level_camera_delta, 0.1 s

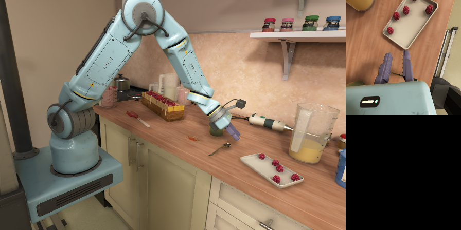R 236 269 625, 68 68 -26, -36 0 -93, 25. Base. Camera 1269, 2 31 95, 100 -5 0

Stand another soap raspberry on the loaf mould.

R525507452500511500500 B500500500
